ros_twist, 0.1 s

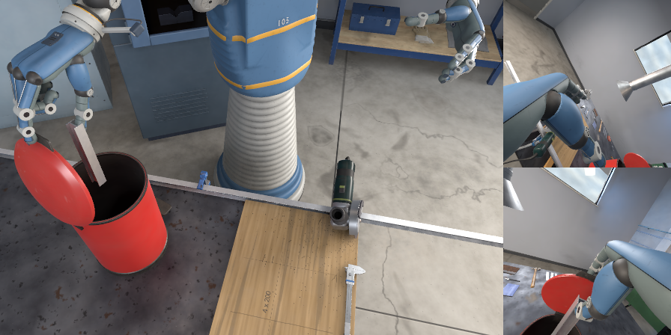R 508 -905 1478, 27 -36 -90, 30 -85 43, 58, tips 27 17 198, 26 132 200, 10 70 120, -19 65 106. L 725 79 1464, -9 -99 -8, -97 7 25, 154, tips 26 17 196, 37 -167 199, 7 -168 200, -22 -169 194. Camera 1233 -860 2071, -52 34 -78, 54 84 0

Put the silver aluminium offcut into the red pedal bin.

right_twist: {linear: {x: -0.095, y: 0.182, z: -0.011}, angular: {x: -0.10, y: 0.03, z: 0.08}}
right_gripper: {position: 0.057}
right_thumb: {thumb_x: 0.000, thumb_y: 0.000, thumb_z: 0.000}
right_index: {index_x: 0.000, index_y: 0.000, index_z: 0.000}
right_middle: {middle_x: 0.000, middle_y: 0.000, middle_z: 0.000}
right_ring: {ring_x: 0.000, ring_y: 0.000, ring_z: 0.000}
left_twist: {linear: {x: 0.000, y: 0.000, z: 0.000}, angular: {x: 0.00, y: 0.00, z: 0.00}}
left_gripper: {position: 0.154}
left_thumb: {thumb_x: 0.000, thumb_y: 0.000, thumb_z: 0.000}
left_index: {index_x: 0.000, index_y: 0.000, index_z: 0.000}
left_middle: {middle_x: 0.000, middle_y: 0.000, middle_z: 0.000}
left_ring: {ring_x: 0.000, ring_y: 0.000, ring_z: 0.000}
